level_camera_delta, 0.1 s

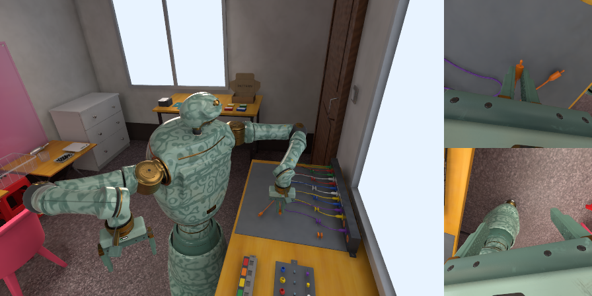R -287 601 460, 0 100 1, -91 1 -42, 110. L 229 806 846, -1 100 1, -98 -1 18, 12. Base. Camera 860, -2 48 88, 100 5 0

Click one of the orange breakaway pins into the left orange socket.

R500500500 L521444495499490499488 B500500500
